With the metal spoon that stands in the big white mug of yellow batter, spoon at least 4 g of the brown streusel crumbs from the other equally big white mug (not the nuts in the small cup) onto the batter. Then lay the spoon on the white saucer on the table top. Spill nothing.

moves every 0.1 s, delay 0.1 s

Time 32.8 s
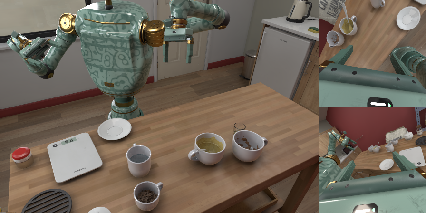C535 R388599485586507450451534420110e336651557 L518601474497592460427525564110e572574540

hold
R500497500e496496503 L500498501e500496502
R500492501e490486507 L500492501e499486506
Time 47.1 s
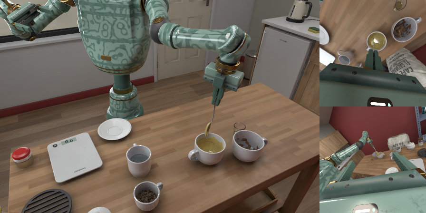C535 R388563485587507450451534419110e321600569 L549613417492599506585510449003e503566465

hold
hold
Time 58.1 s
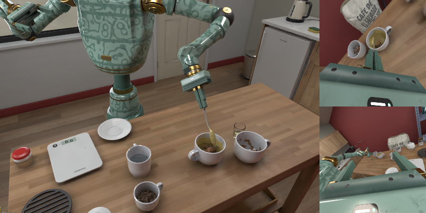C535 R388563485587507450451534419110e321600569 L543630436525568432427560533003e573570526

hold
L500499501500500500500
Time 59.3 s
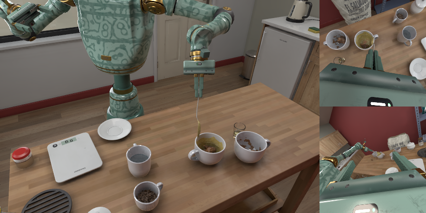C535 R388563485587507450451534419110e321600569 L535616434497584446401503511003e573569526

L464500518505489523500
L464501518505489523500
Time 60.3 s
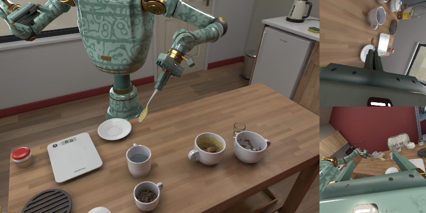C535 R388563485587507450451534419110e321600569 L496620454451570449435431467003e570583537

L457518520502493518500
L456523516500495514500e470548518
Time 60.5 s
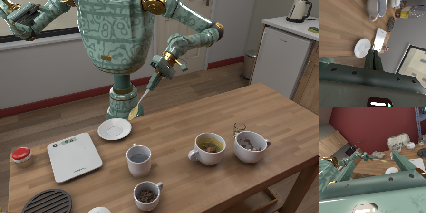C535 R388563485587507450451534419110e321600569 L487623459445564447448424462003e567590540

L455528512498497510500e462550517
L458531508497499506500e460544516
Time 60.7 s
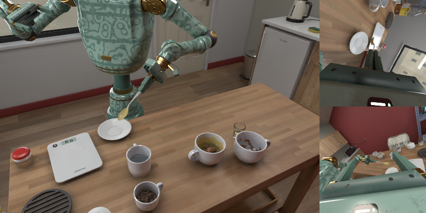C535 R388563485587507450451534419110e321600569 L478628461441558445457419461003e561600544

L467534506497501504500e466532514
L479536504498501502500
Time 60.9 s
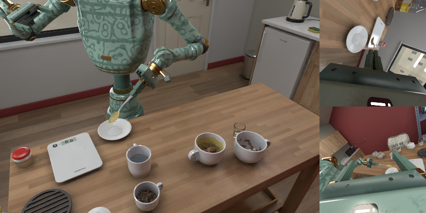C535 R387563485587507450451534419110e321599569 L469635463438554443461416462003e553609547

L490535502
L497531501
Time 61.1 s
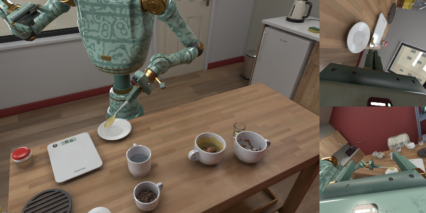C535 R387563485587507450451534419110e321600569 L465642463437553443462415463003e547614549

L500524501
L501518501
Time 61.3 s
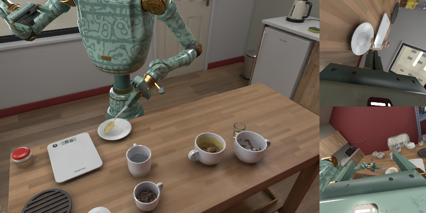C535 R388563485587507450451534419110e321600569 L465648463437553443462415463003e545616550

hold
L501503500
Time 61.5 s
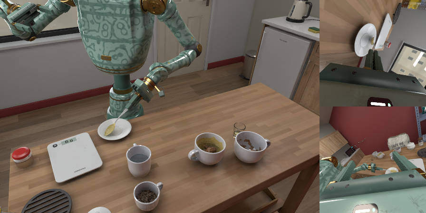C535 R388563485587507450451534419110e321600569 L465651463437553443462415464003e545616550

hold
hold
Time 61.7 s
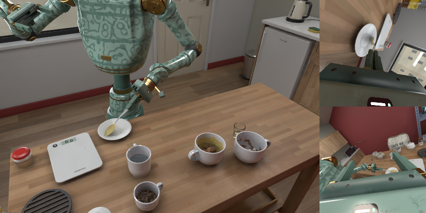C535 R388563485587507450451534419110e321600569 L465651463437553443462415464003e545616550

hold
L501503501500500499518
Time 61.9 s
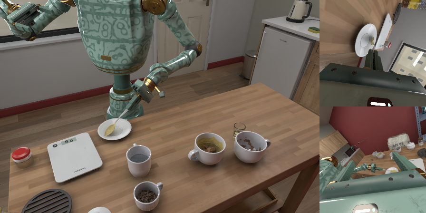C535 R388563485587507450451534419110e321600569 L465651463437553443462415464003e545616550

L502507502500500499540
L504513503500500499540
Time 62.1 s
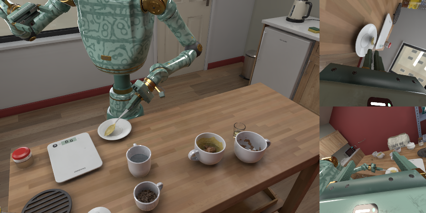C535 R388563485587507450451534419110e321600569 L465652464437553443461415464024e545616550

L505518504500499500523e498501505
L504523504e497502504
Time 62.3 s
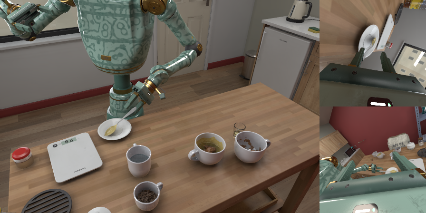C535 R388563485587507450451534419110e321600569 L466655464438553443461415464061e546615551

L503523503500500500500e498501501
L507517506
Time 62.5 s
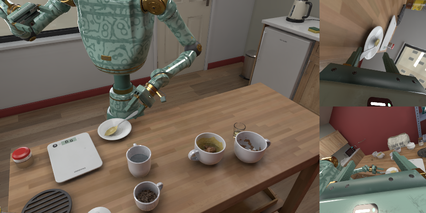C535 R388563485587507450451534419110e321600569 L467660465438553442462415464062e545616552

L512509510
L516500515
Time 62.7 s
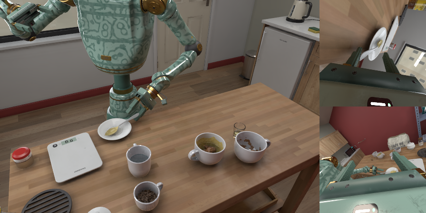C535 R387563485587507450451534419110e321599569 L468664466438553442461415464062e546615552

L517491516500500500508
L516475515
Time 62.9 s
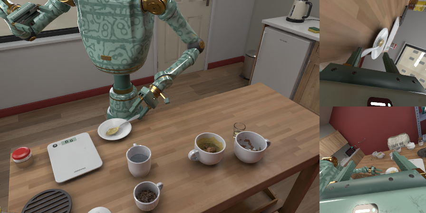C535 R388563485587507450451534419110e321600569 L472663470438553442461415464064e549612554

L513460512500500500507
L511453511e516478516
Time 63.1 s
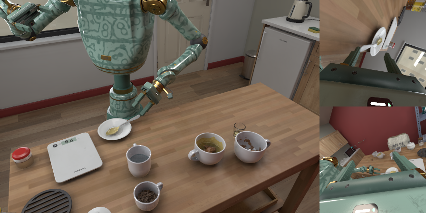C535 R388563485587507450451534419110e321600569 L475657473438553442461415464077e553608556

L510453510500500500503e514478514
L508461508e512481510
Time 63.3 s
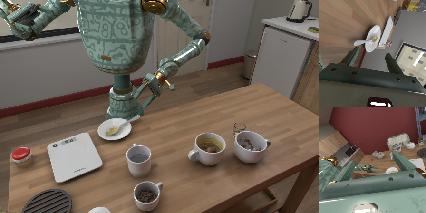C535 R388563485587507450451534419110e321600569 L477647475438553442461415464080e556603560

L506471506
L503484503
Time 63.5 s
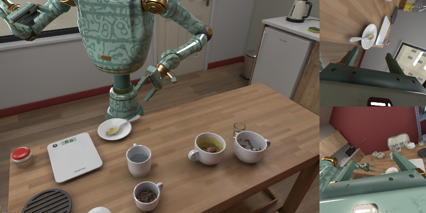C535 R388563485587507450451534419110e321599569 L479639477438553443461415464080e559599562

hold
hold
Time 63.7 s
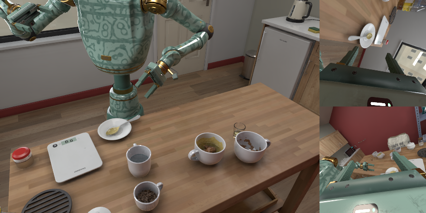C535 R388563485587507450451534419110e321600569 L480637477438553443461415463080e560597563

hold
hold
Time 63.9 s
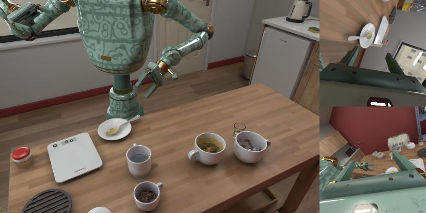C535 R388563485587507450451534419110e321600569 L480637477438553443461415464080e560597563

hold
hold
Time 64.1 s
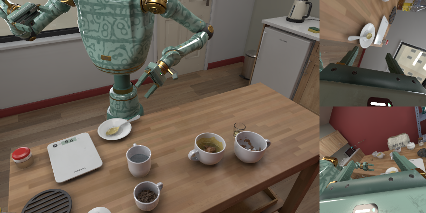C535 R388563485587507450451534419110e321600569 L480637477438553442461415464080e560597563

hold
hold
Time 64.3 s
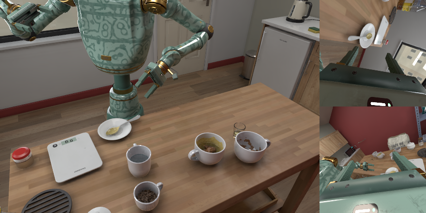C535 R388563485587507450451534419110e321600569 L480637477438553442461415464080e560597563

hold
hold
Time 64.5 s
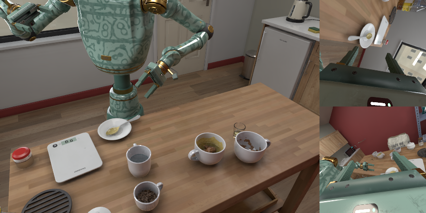C535 R388563485587507450451534419110e321600569 L480637477438553442461415464080e560597563

hold
hold
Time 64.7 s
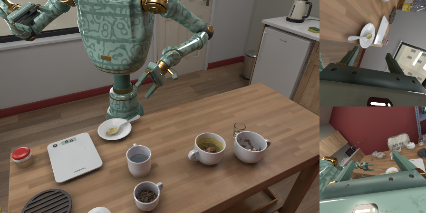C535 R388563485587507450451534419110e321600569 L480637477438553442461415464080e560597563

hold
hold
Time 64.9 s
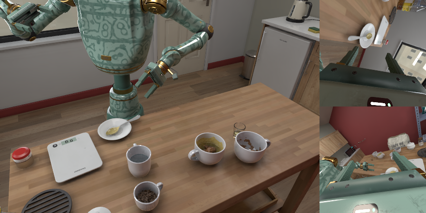C535 R388563485587507450451534419110e321600569 L480637477438553442461415464080e560597563

hold
hold
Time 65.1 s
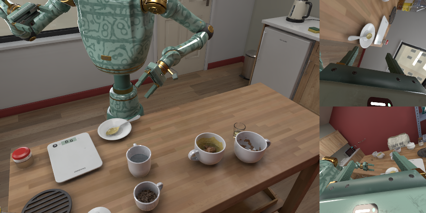C535 R388563485587507450451534419110e321600569 L480637477438553442461415464080e560597563

hold
hold
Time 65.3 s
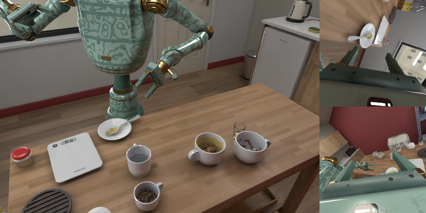C535 R388563485587507450451534419110e321600569 L480637477438553442461415464080e560597563

hold
hold
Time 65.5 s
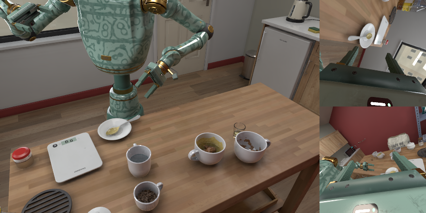C535 R388563485587507450451534419110e321600569 L480637477438553442461415464080e560597563

done
